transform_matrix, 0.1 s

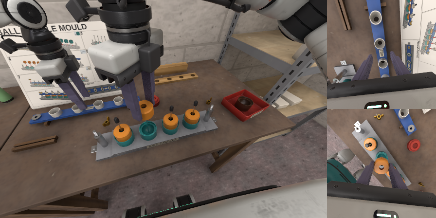R 359 -3 948, 1 0 -100, 76 -65 1, 48. L 519 221 869, -1 0 -100, 100 8 -1, 58. Base. Camera 147 -15 1171, 66 -13 -74, -19 -98 0
right matrix: 0.647 0.763 0.007 0.359 0.763 -0.647 0.000 -0.003 0.005 0.006 -1.000 0.948; gripper: 0.048
left matrix: -0.083 0.997 -0.007 0.519 0.997 0.083 -0.001 0.221 0.000 -0.007 -1.000 0.869; gripper: 0.058
base: 0.000 0.000 0.000

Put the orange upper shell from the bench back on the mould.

right matrix: 0.647 0.762 0.007 0.360 0.762 -0.647 0.004 -0.004 0.007 0.003 -1.000 0.905; gripper: 0.038
left matrix: -0.084 0.996 -0.005 0.518 0.996 0.084 0.003 0.221 0.004 -0.005 -1.000 0.869
